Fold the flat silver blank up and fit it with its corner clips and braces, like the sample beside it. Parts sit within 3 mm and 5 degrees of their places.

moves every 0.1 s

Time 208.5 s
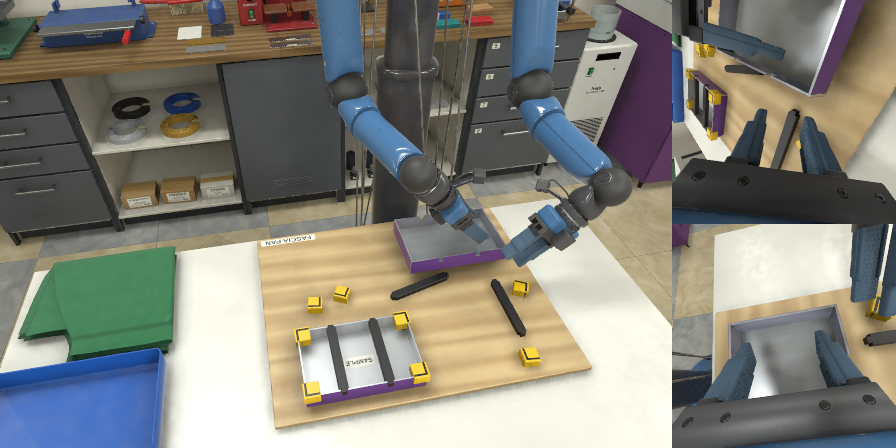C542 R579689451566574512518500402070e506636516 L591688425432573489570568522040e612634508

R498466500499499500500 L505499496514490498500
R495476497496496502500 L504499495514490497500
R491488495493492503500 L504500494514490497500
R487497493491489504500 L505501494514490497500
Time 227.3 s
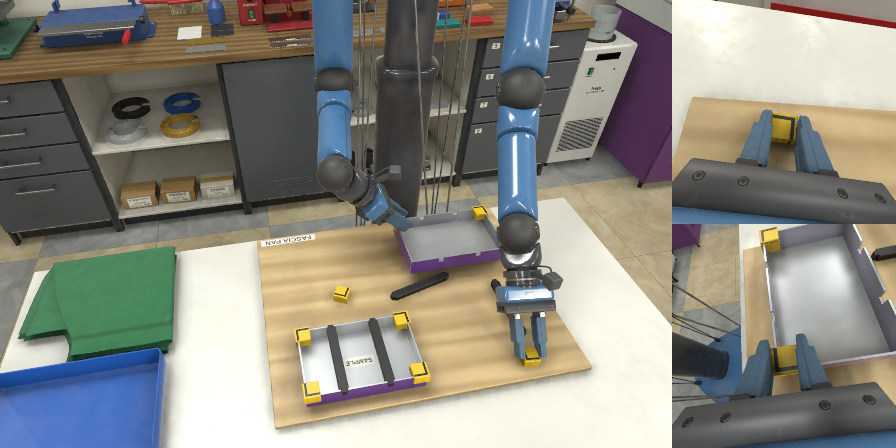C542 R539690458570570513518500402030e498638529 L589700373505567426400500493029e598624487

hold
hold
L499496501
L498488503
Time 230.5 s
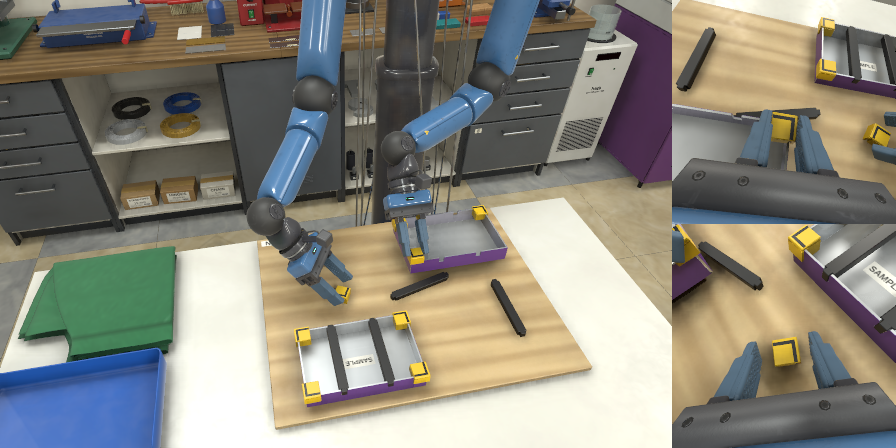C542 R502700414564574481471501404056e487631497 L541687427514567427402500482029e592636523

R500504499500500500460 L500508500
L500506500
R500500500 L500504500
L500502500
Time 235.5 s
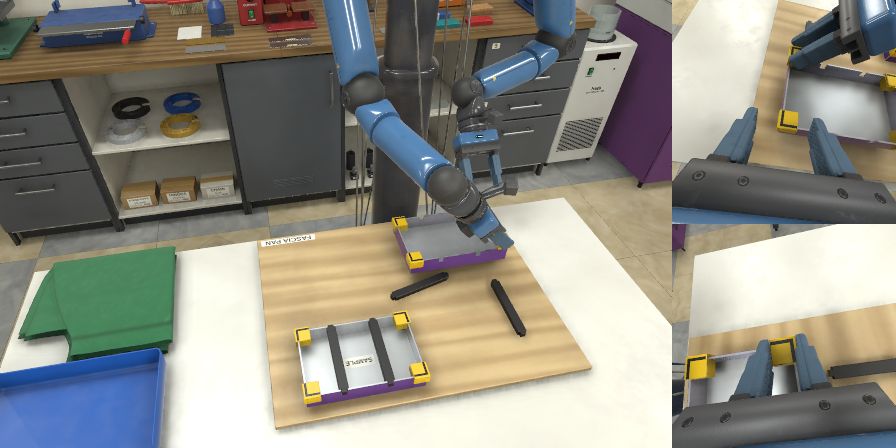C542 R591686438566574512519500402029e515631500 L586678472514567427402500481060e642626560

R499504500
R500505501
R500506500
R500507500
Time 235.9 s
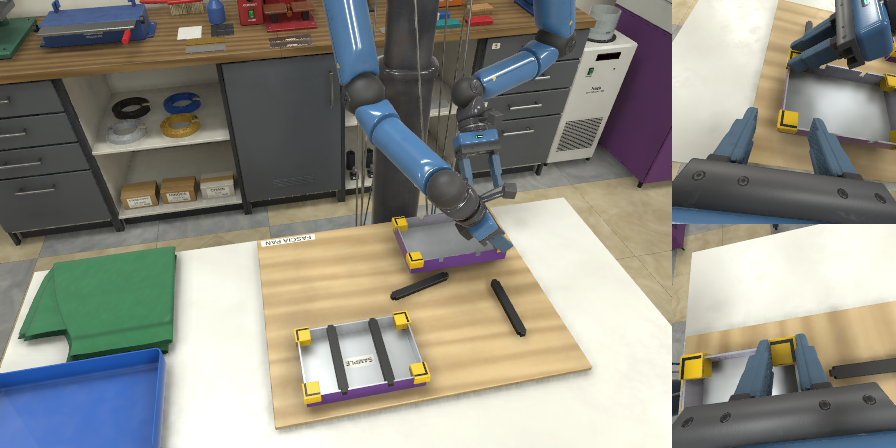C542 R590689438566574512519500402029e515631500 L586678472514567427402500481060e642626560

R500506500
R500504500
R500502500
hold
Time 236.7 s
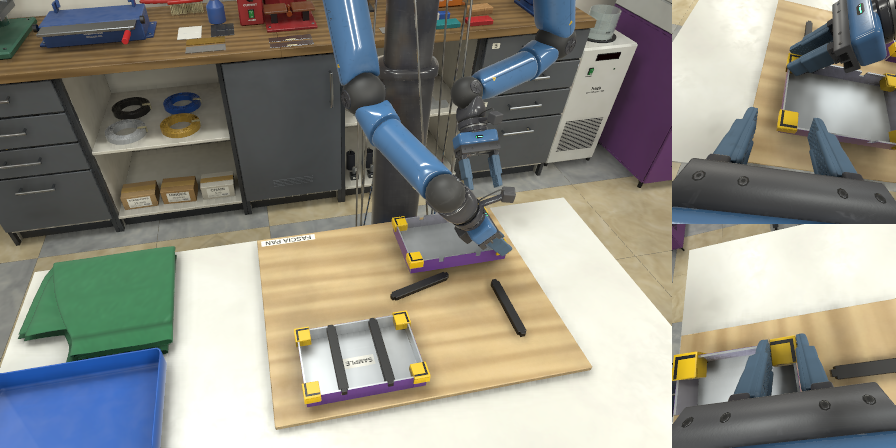C542 R590690438566574512519500402030e515631499 L586678472514567427402500481060e642626560

hold
hold
hold
R499494500
R499485500
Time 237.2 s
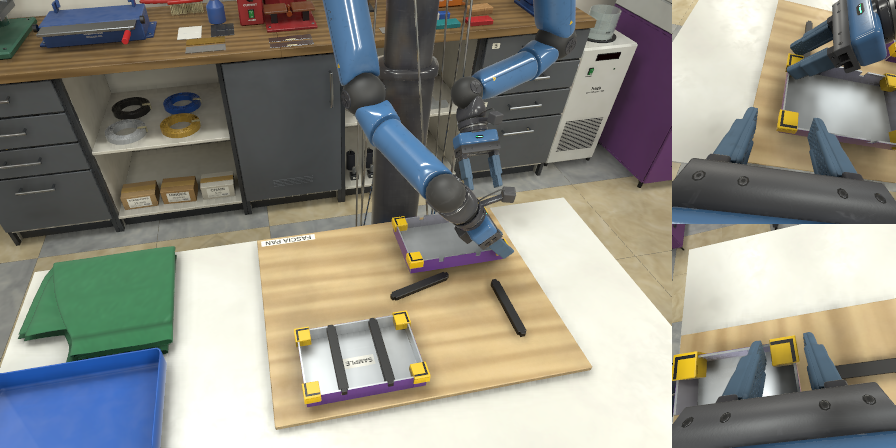C542 R590690437566574512519500402045e515631500 L586678472514567427402500481060e642626560

R493477498500499501500 L500501493
R482472493500498501500 L500503480
R469475488500497501500 L500505467501500500484
R459481484500495502500 L500506457
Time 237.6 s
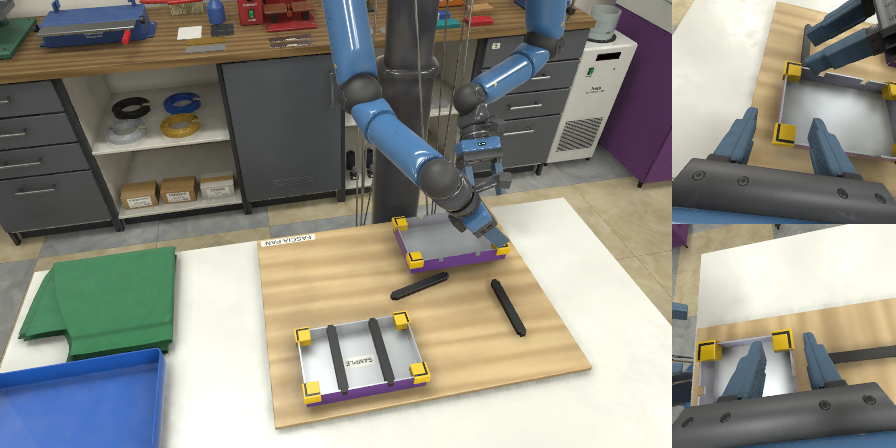C542 R585680435565575513521500402045e512631499 L586679466514567427402500482060e633629563

R454488482500494502500 L500506451501500500500
R453494481500494502500 L501506448501500501500
R453499481500493502500 L501506448502500501500
R453503481499493502500 L501506450
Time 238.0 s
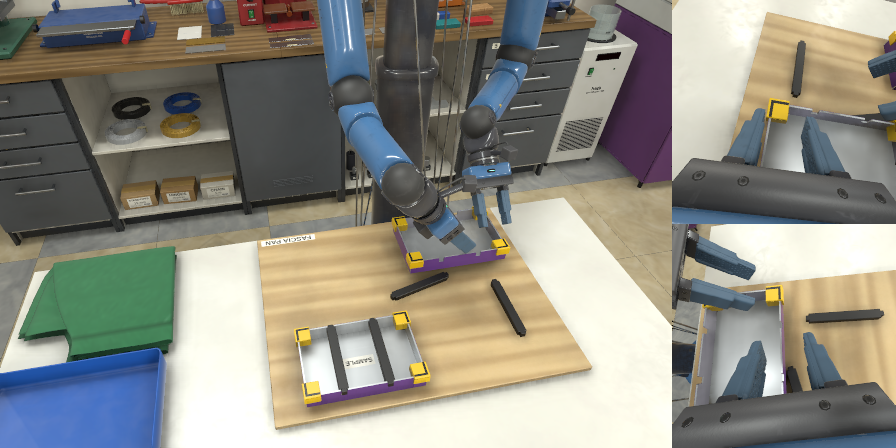C542 R562676426561577519530500405045e507629493 L586682441513569429402500482044e616635554

R453507482499494502500 L501506450501501500500
R453511482499494503500 L501507450501501500500
R455517483500495503500 L500507451501500500500
R460523484500495502500 L500507453501500500500
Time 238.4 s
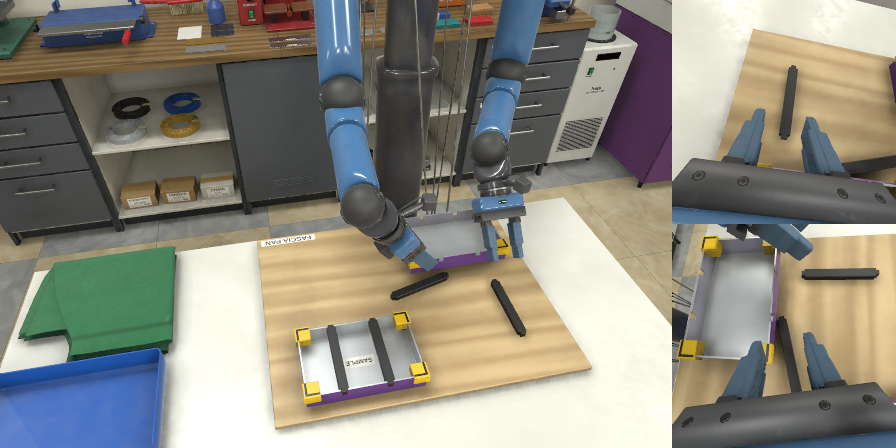C542 R541681418557579524538500408045e502624484 L587685419513570430402500482044e606638535

R470524488499496501500 L500508463501500500500
R483520494499498501500 L500511479
R494514499 L500509492
R499505500
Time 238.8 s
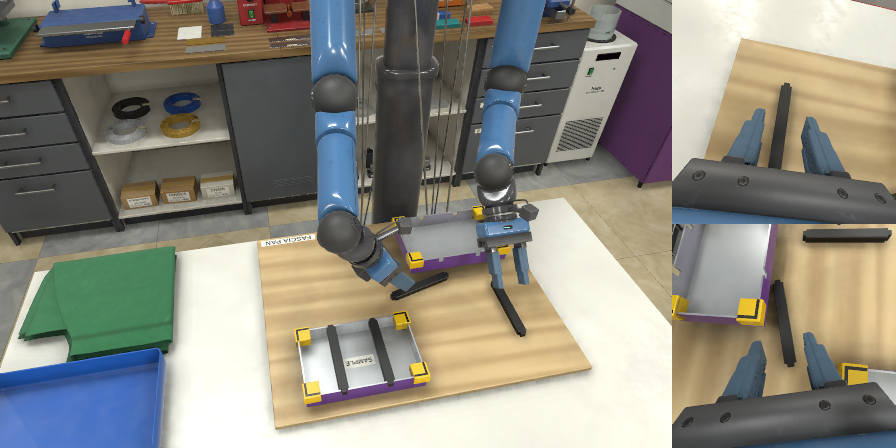C542 R533690415555579525542500409045e499620477 L587690407513571431402501482044e603637524

hold
hold
hold
L500508494
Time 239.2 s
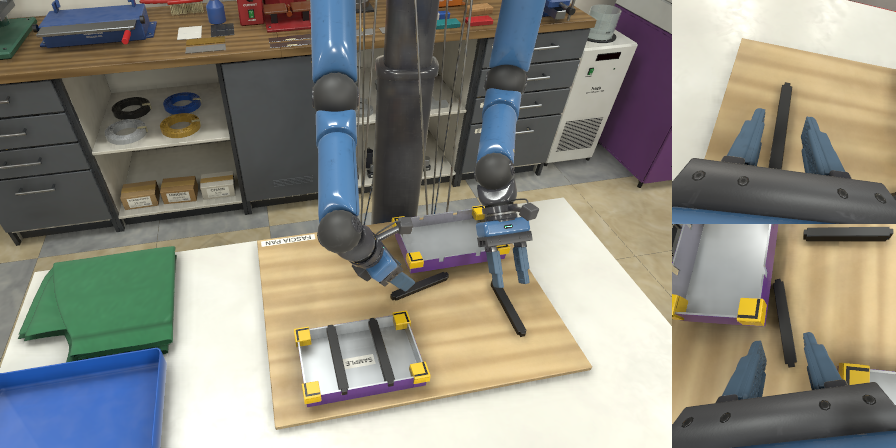C542 R533690415555580525542500409045e499620477 L587689408513571430402500482044e603637524

R500500500 L501515489
L502517489500501501500
L502517492
L501516496
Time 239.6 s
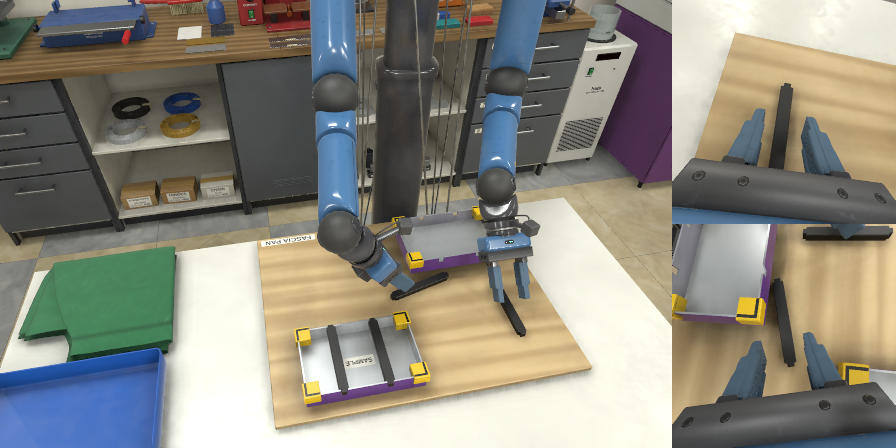C542 R532690415555580525542500409045e499620477 L588696403512571430401500483044e602636519

L500513499500500500460
L500508500500500500460
L499504500500500500460
hold
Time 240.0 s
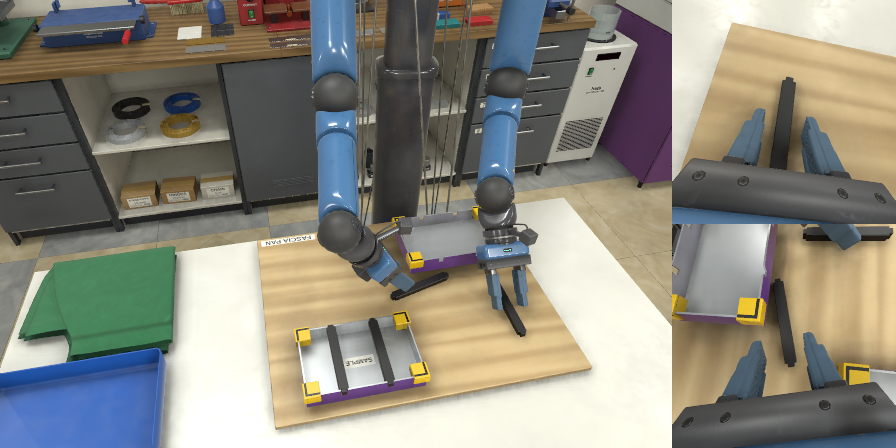C542 R533690415555580525542500409045e499620477 L588701403512571430401500483044e601636517

hold
L500500501500500500468
hold
hold
hold
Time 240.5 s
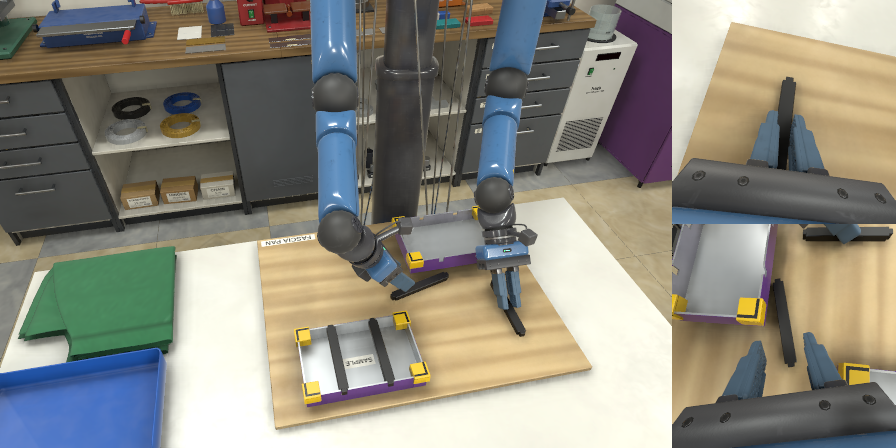C542 R533690415555580525542500409045e499620477 L588701403512571430401500483017e601636517

L500489502
L499477505
L495468515
L491463527
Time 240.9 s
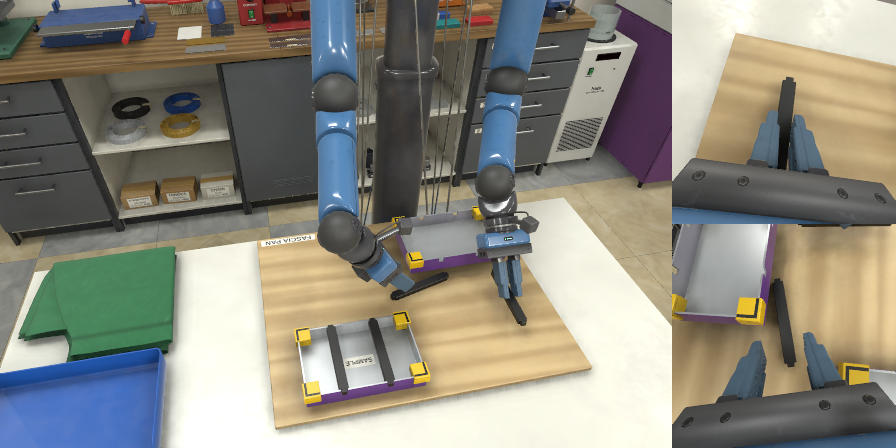C542 R533690415555580525542500409045e499620477 L587693406512571431401499483017e602637523

L488465536
L487469541500499500500
L486476545
L484483548
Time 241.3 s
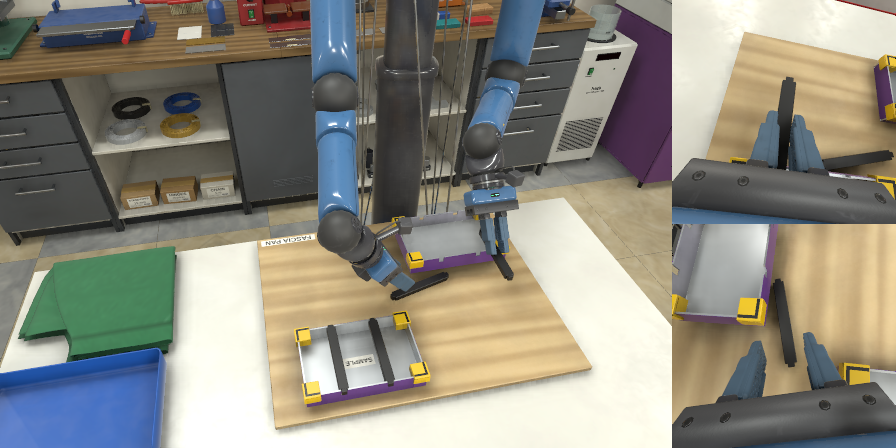C542 R532690415555580525542500409045e499620477 L581679424512571431402499482017e607638537

L484492549
L485501548
L488511538
L492519526
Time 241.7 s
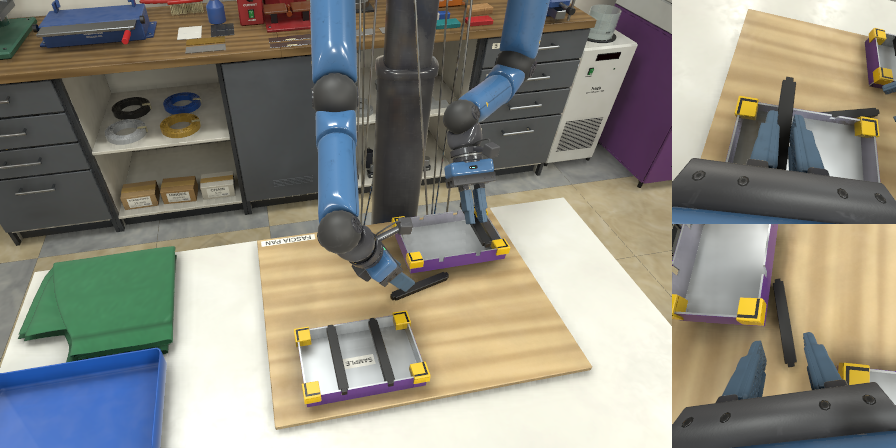C542 R533690415555580525542500409045e499620477 L575678442512571431402500482017e616636548

L495520513
L498515503
L500507500
L500502500
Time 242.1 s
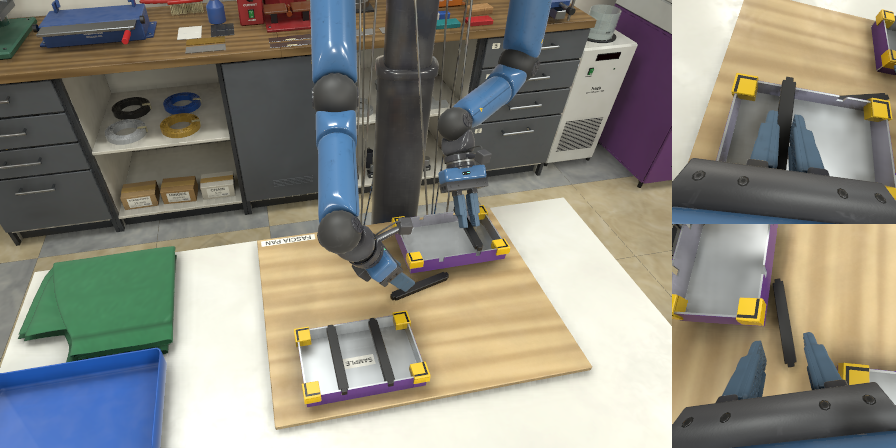C542 R533690415555580525542500409045e499620477 L573685447512571431402499482017e618636549

hold
hold
R506507502 L500499501500499505500
R511514504 L499499502499498511500
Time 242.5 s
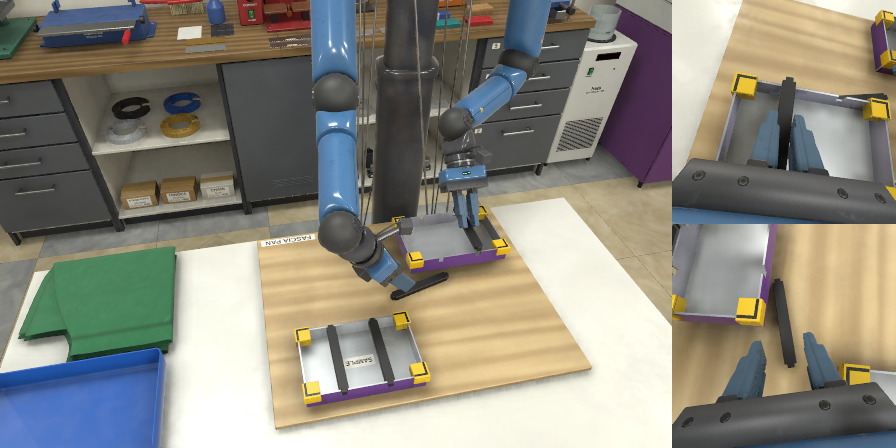C542 R533691415555580525542500409045e499620477 L573685447511571431402497482017e618636549

R511517505500499501500 L500500502498499514500
R509517504 L501502501498500514500
R505516502500500500500 L501502500499499509500
R502514500500500500460 L501502500
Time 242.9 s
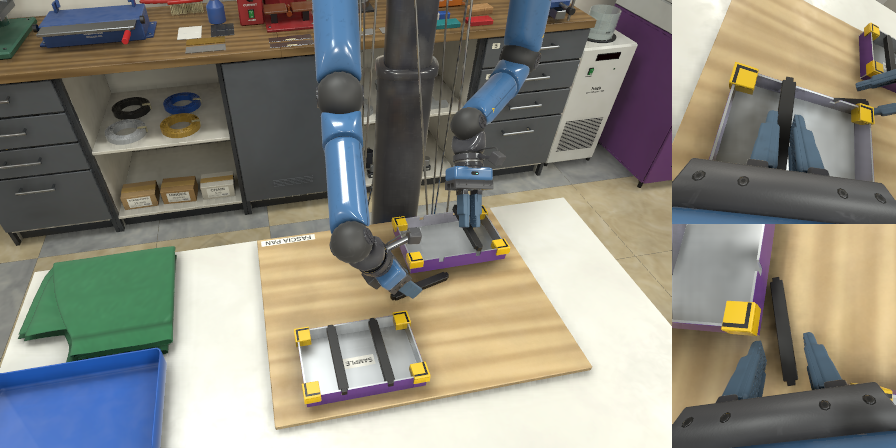C542 R537699417554580526543500410045e501618474 L574686447499571429404478480017e619635554

R500509500500500500460 L501502499500498500500
R500504500500500500460 L501502499
R500502500500500500460 L501501499
L501501500500501500500
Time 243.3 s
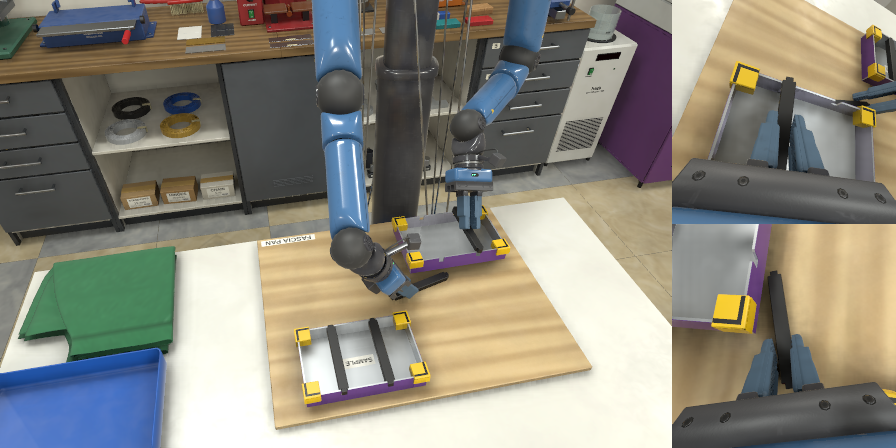C542 R537702417554580526543500410018e502615471 L574687447500570429405478479017e619635554

R500499500 L501502501500502498500
L501502501501503495500
L500503500502501489500
L499505500502500485500
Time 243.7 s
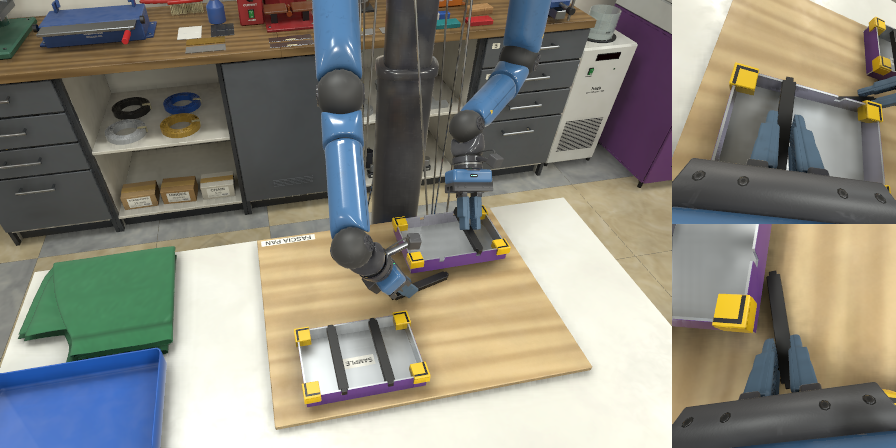C542 R537701417554580526543500410017e502615471 L574688447504571430403487481017e619635552

L498505500501500487500
L498505500500500492500
L499503501500500496500
hold
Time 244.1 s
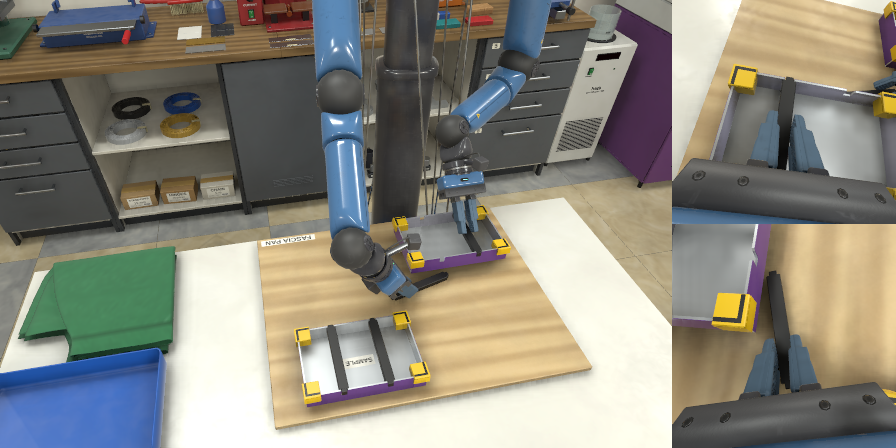C542 R537702417554580526543500410017e502615471 L574690447514571430402500481017e617636548

hold
R504493492499499500500 L500500500500500500517
R507484483498498501500
R509473480495494504500
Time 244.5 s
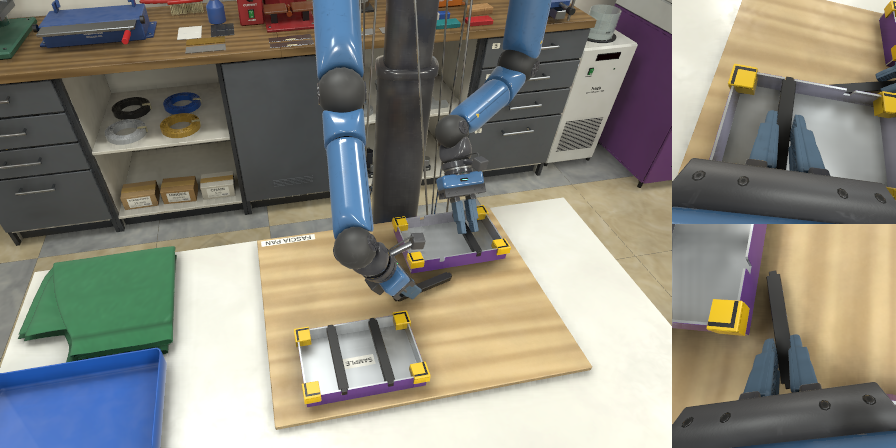C542 R539699414554580525544499410017e503613468 L573690447514571431402501481018e617636548

R509464482491490506500 L500499500
R508461489489488507500
R505462496489487507500 L500497501
R503465502489487507500 L500490501
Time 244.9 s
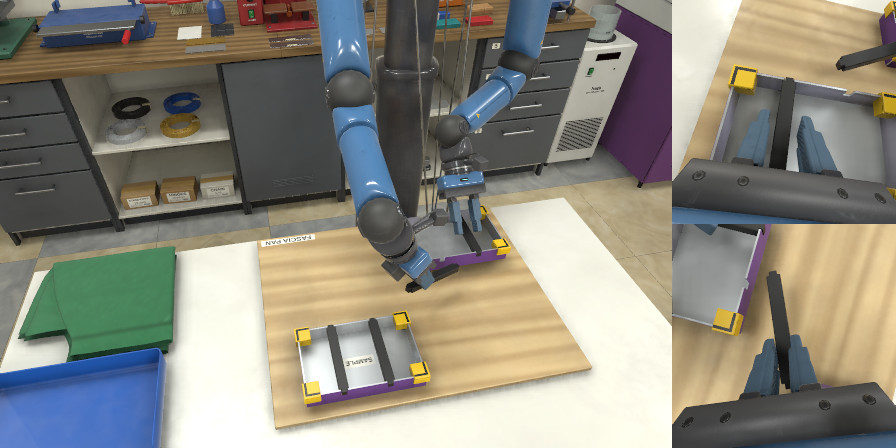C542 R542682407540589520559491420017e507617474 L574689447514571431402501481034e617636548

R501469506489487507500 L502482501500500500526
R499472512490487507500 L511476504
R498474516490487507500 L522472507
R496477523489487507500 L532472510
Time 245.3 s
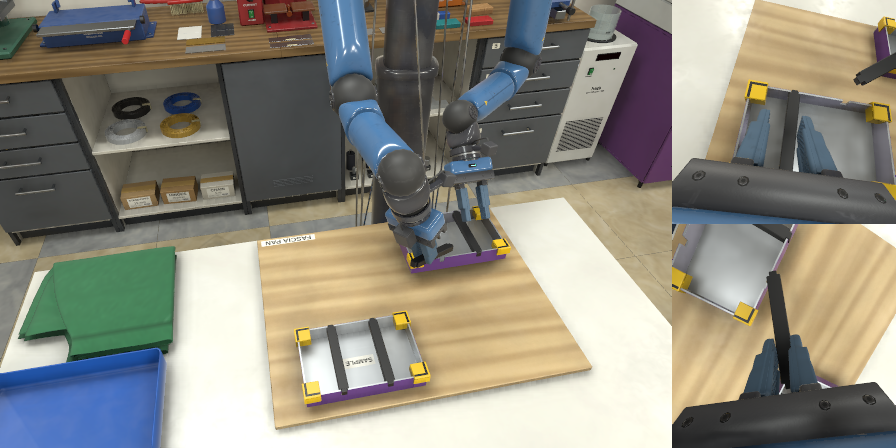C542 R542669412527596511575486435017e509623483 L578679449514571431402501481034e620635552

R494480528489488507500 L537473512
R493487530491490506500 L538474512
R493494527493489504500 L537474512
R495499515493474502500 L532478509
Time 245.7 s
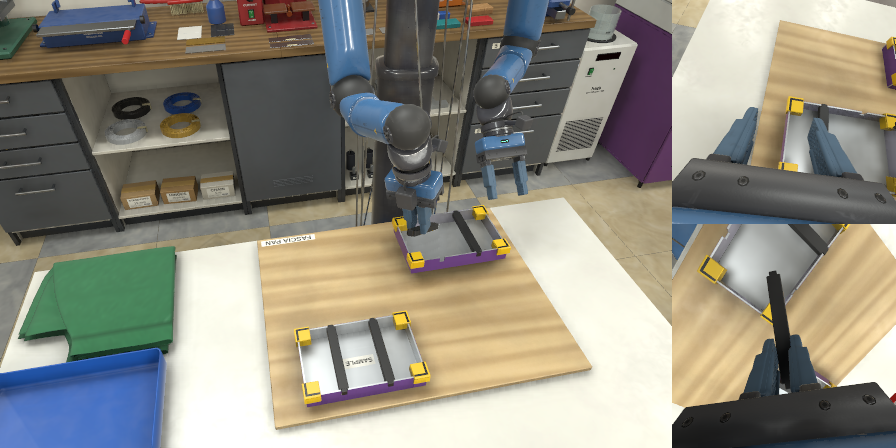C542 R539663424517598500586485452017e508631497 L595668454513571431402501482060e621631567

R498501504491457502500 L524483506
R499501499490449502500 L513491503
R500500498490448502500
R500500499490448503500 L501500499
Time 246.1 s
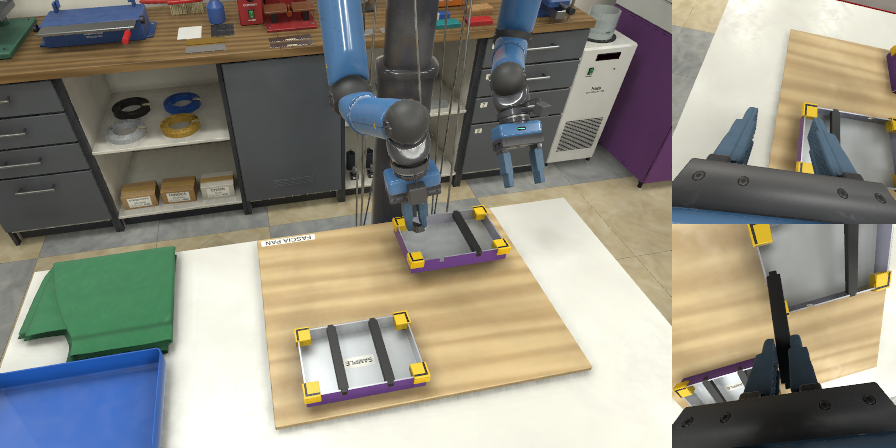C542 R538663425516599497596485523017e508631499 L602663456514571431402501481060e618629573

R500500500490448504500
R500499500490448504500
R500499500491447504500
R500500500491447504500
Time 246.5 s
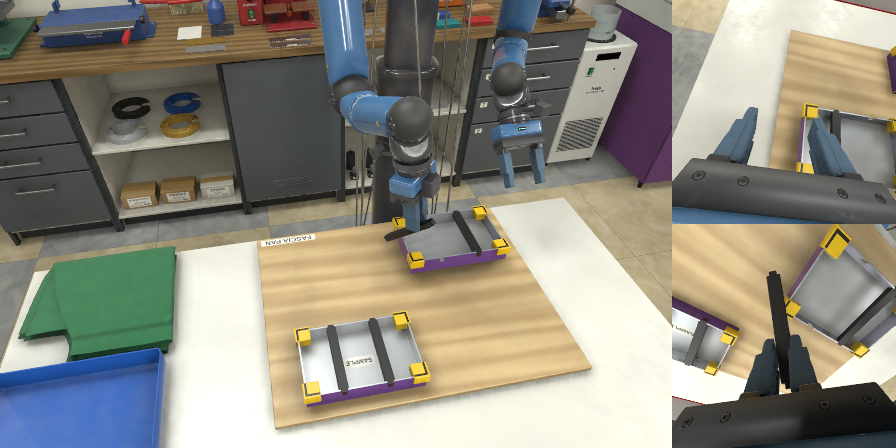C542 R539663425513599494550498587017e508632500 L602663456514571431402501481060e618629572

R499500499491448504500
R499500499491448505500
R500500499491448506500
R500499500491448506500
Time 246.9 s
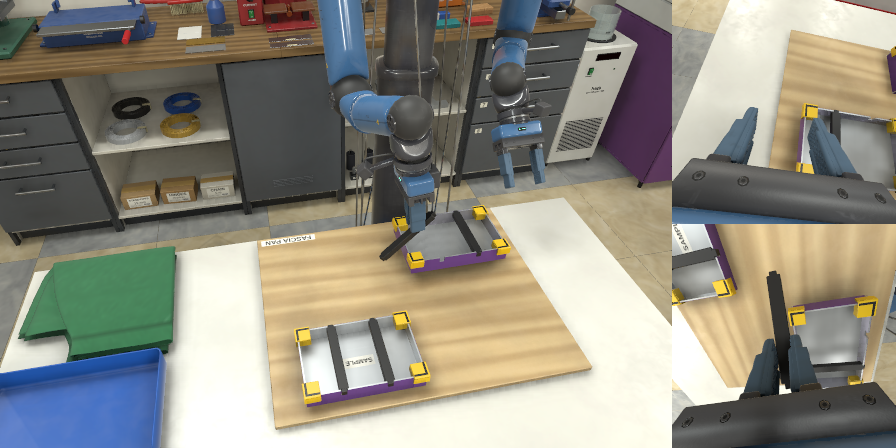C542 R538663425512599491472512595017e508632501 L602663456514571431402501481060e618629572

R500499500492448506500
R500500500492447507500
R500500501492451507500
R502503505492467506500
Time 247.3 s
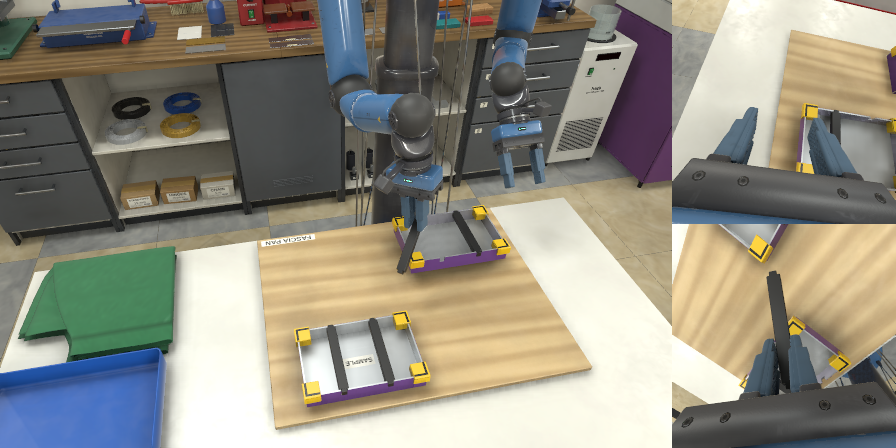C542 R538663425511599487412515546017e508633503 L602663456514571431402501481060e618629572

R504507511492484504500
R507511517490490504500
R508512520489490504500 L500499501
R509513522488489504500
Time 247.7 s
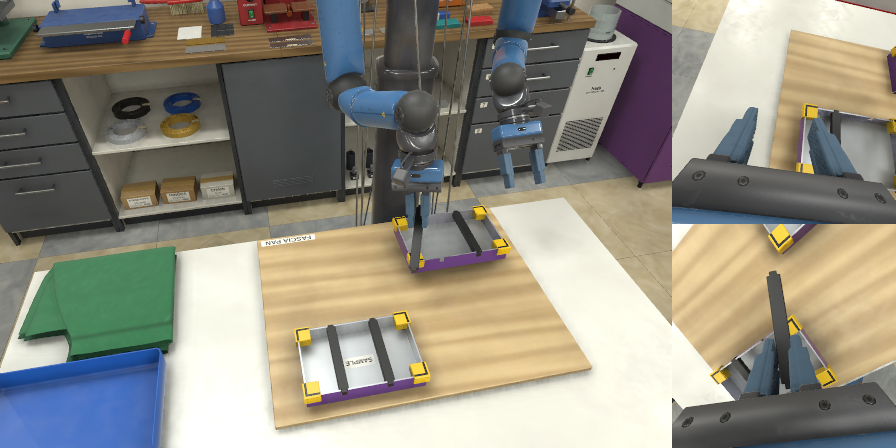C542 R541667431508596475404514524017e505636515 L602663456514571431402501481060e618629572

R509513521488489504500
R509513521488489504500
R509513521489489504500
R509513521489489504500
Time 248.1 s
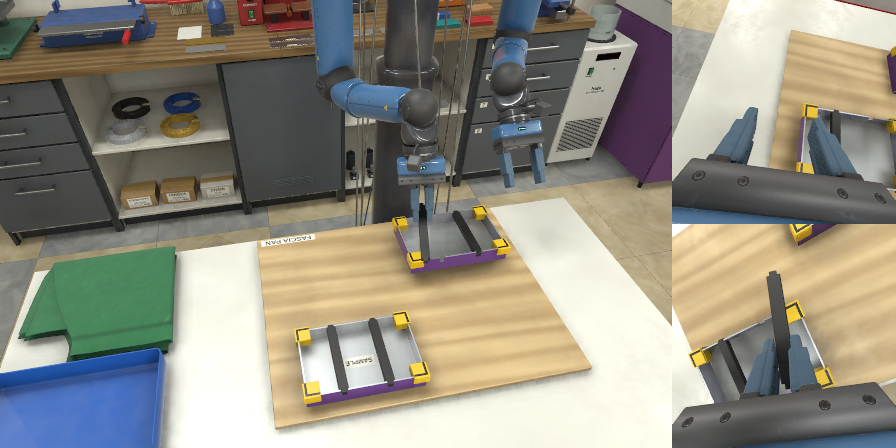C542 R545673441507591459401510505017e499638530 L602663456514571431402501481060e618629572

R509513521488489504500
R510513521488489504500
R509513520489489504500
R507514516491491503500
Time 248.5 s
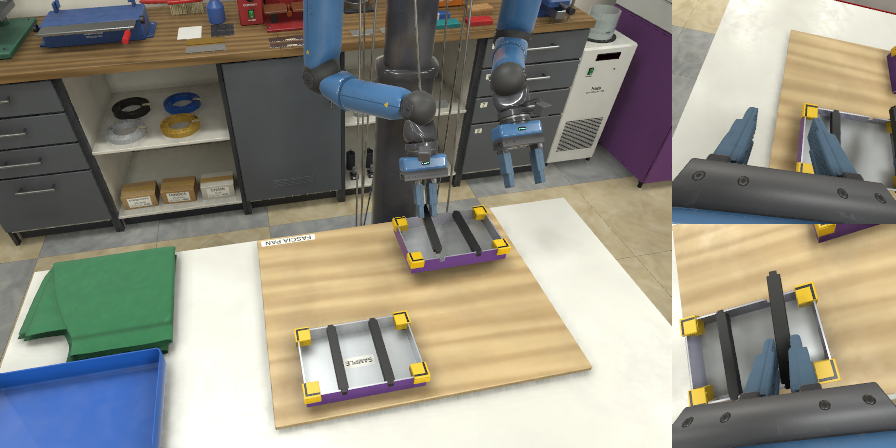C542 R549679450510583445401502486017e489637541 L602663456514571431402501481060e618629572

R505515510494495502500
R502514504498498501500
R500511501500499500500
R500506500
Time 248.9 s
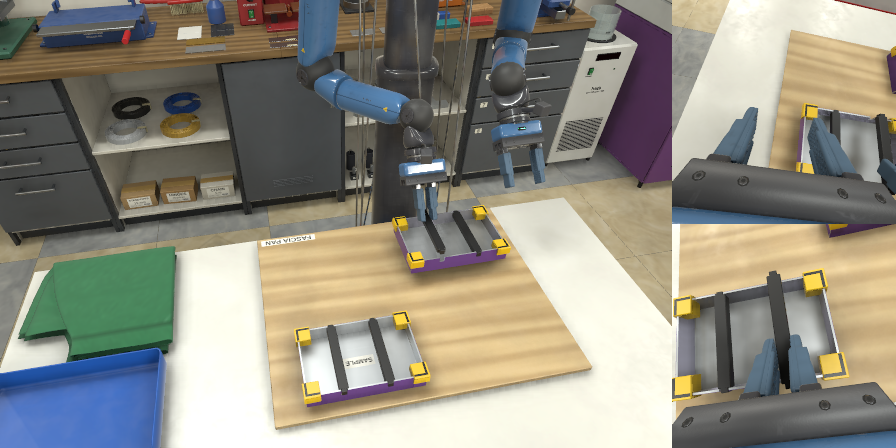C542 R550685453511580441402500481017e486636543 L602663456514571431402501481060e618629572

R500502500
hold
hold
R501500500502500494500
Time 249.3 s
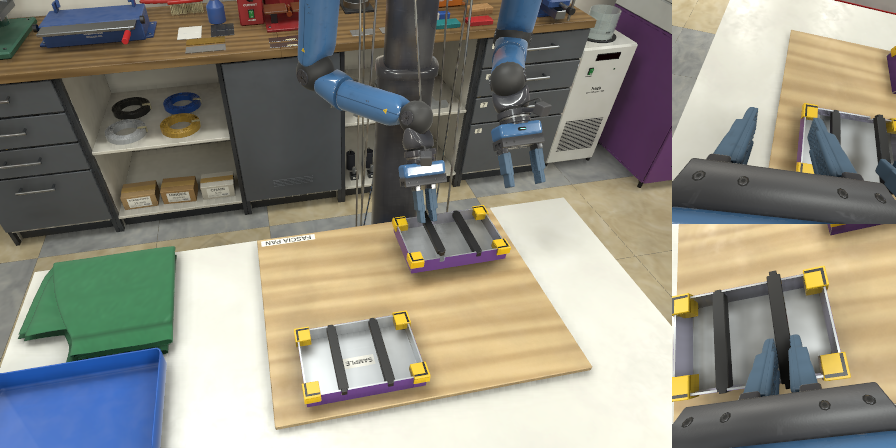C542 R550686453511580441402500481017e486636543 L602663456514571431402501481060e618629572

R503500500504501488500
R501501500504501486500
R500501500503500486500
R499501500502501492500
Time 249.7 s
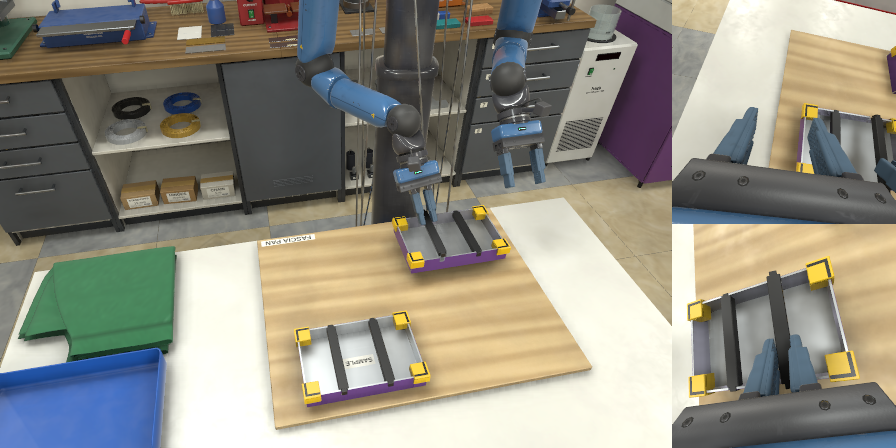C542 R551686452525580445403518482017e486636547 L602663456514571431402501481060e618629572

R499501499501502498500
R500502498
R500502498500501500500
R499501499
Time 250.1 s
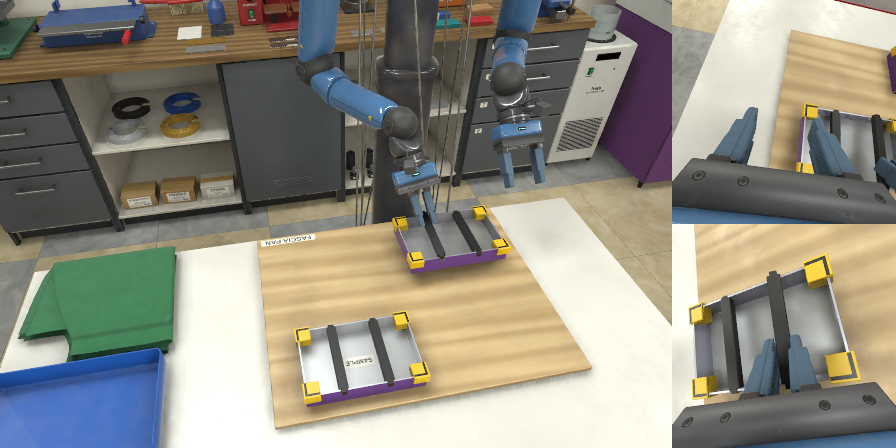C542 R551687452527579446404523485017e486636547 L602663456514571431402501481060e618629572

R498502500499499500500
R498502500499498502500
R498503500499498505500
R499504500498499510500
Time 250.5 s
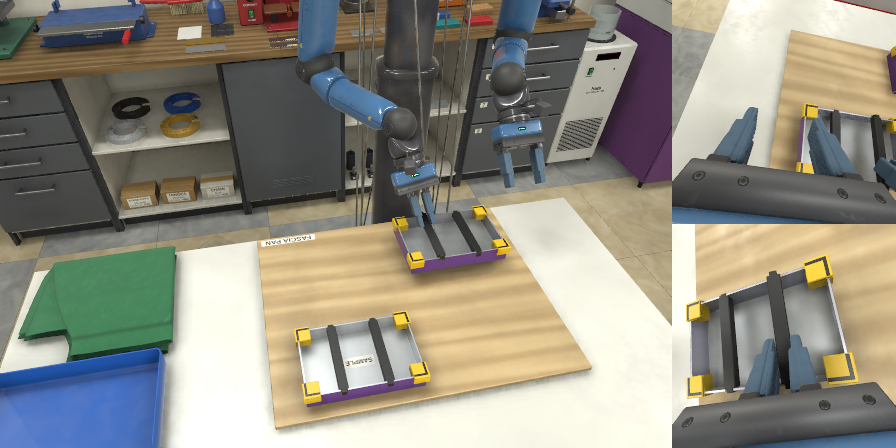C542 R550688452527579445404519481017e486636547 L602663456514571431402501481060e618629572

R501506500497500515500
R501507500497500513500
R501505500497501508500
hold
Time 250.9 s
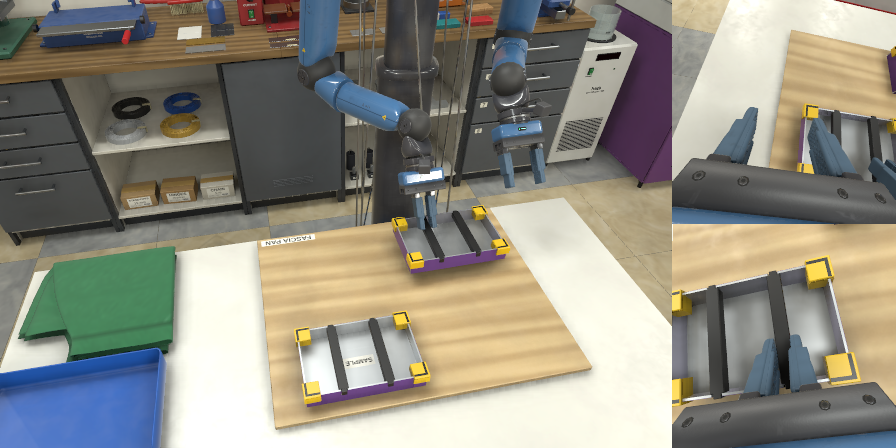C542 R551690452512580441402501482017e487637542 L602663456514571431402501481060e618629572

R500501501500500501500
hold
hold
R500501500500500500517
hold
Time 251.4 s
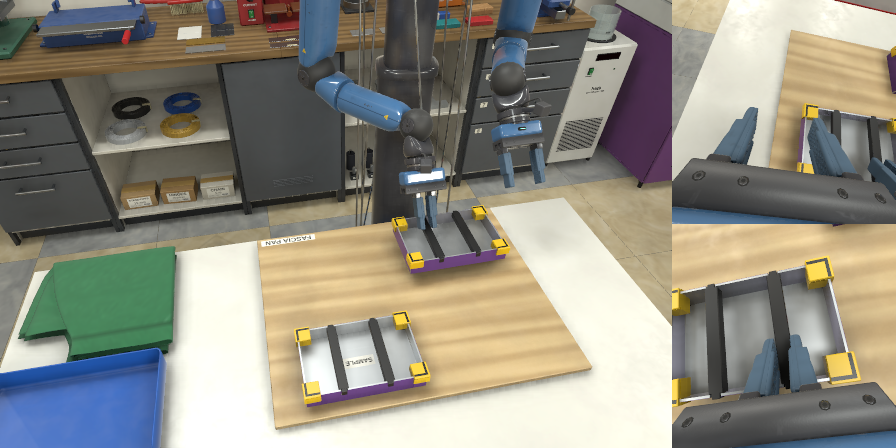C542 R551690452511580441402500482017e487637542 L602663456514571431402501481060e618629572

hold
hold
hold
hold
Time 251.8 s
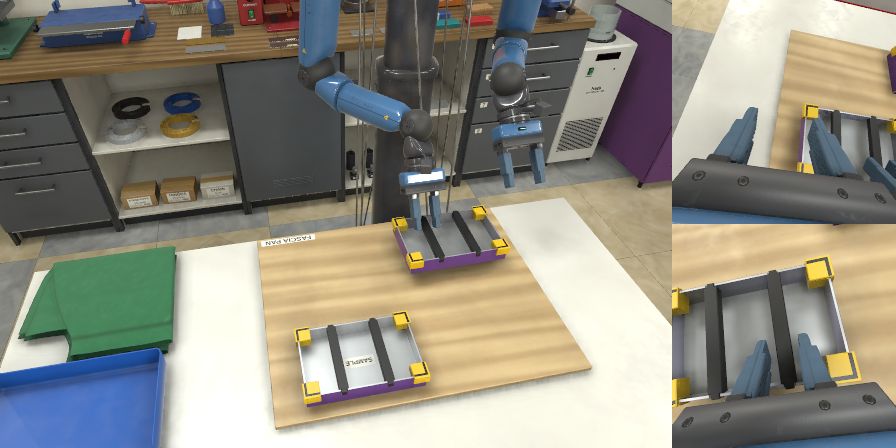C542 R551691452511580441402500482034e487637542 L602663456514571431402501481060e618629572

R500498500
R500491501
R500483501500500500526
R500474503
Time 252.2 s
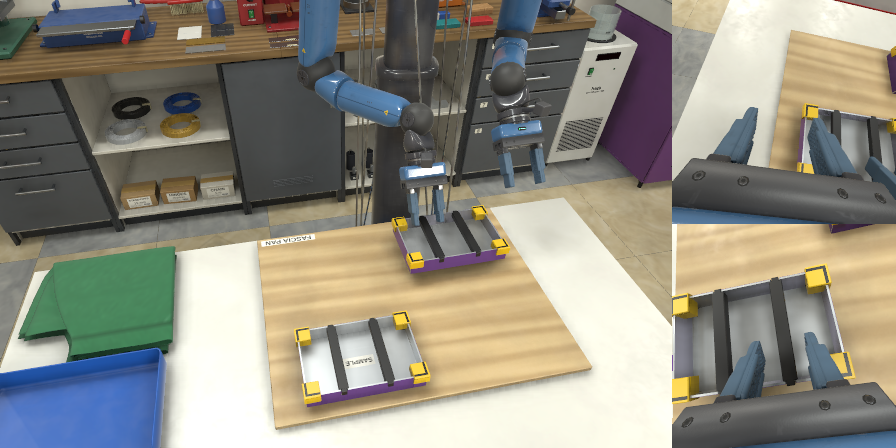C542 R551685452511580441402500482055e487636542 L602663456514571431402501481060e618629572

R499468507
R498463510
R498462512
R498466511
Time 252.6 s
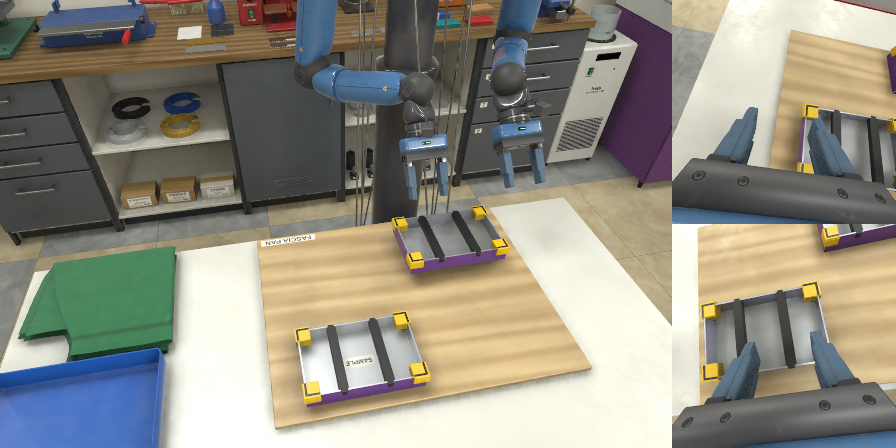C542 R550669457511580441402500481060e484636543 L602663456514571431402501481060e618629572

R498474509
R499486505
hold
hold
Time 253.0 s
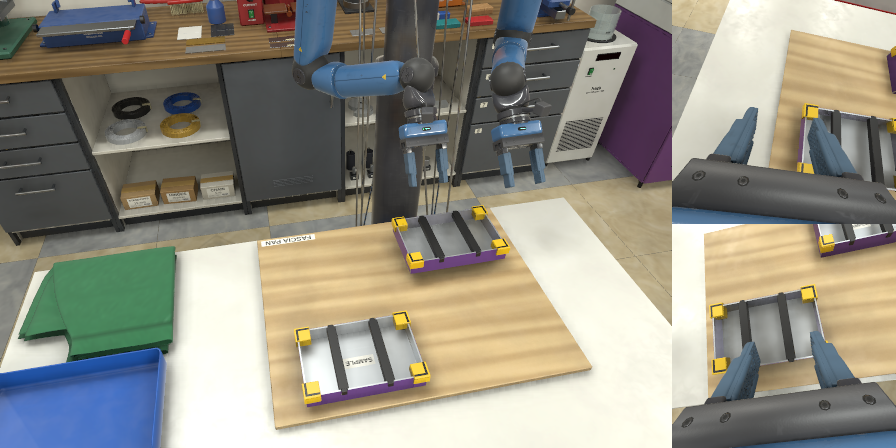C542 R550664459511580441402500482060e483636543 L602663456514571431402501481060e618629572

hold
hold
hold
hold
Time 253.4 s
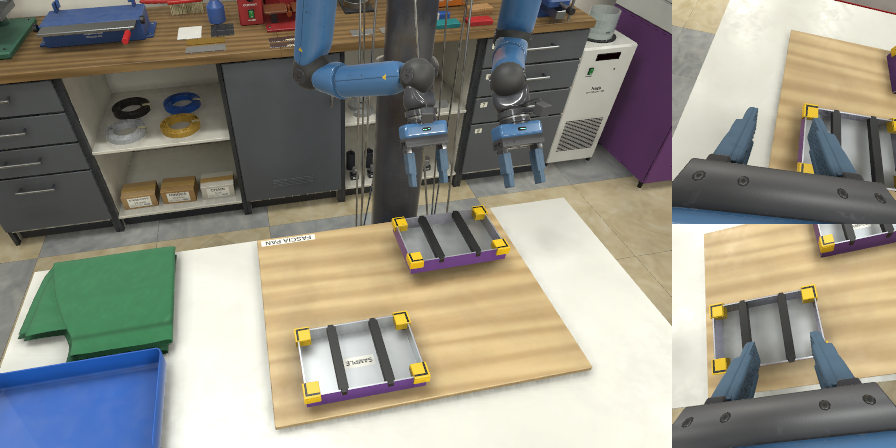C542 R550664459511580441402500482060e484636543 L602663456514571431402501481060e618629572

hold
hold
hold
hold
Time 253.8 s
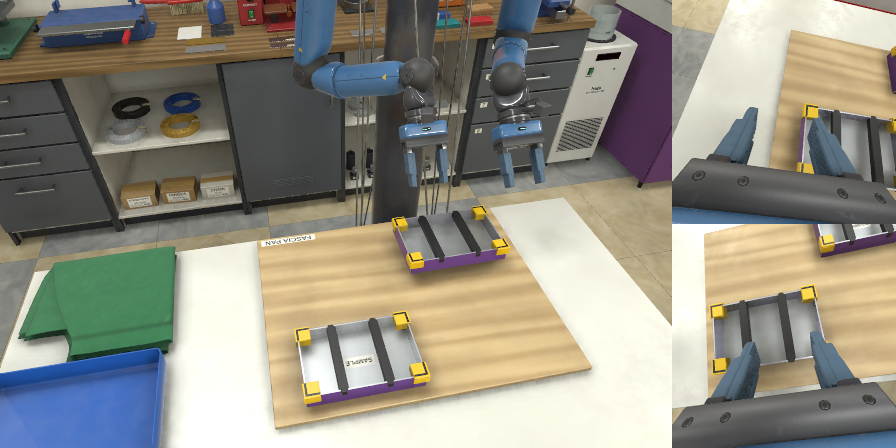C542 R550664459511580441402500482060e484636543 L602663456514571431402501481060e618629572

done
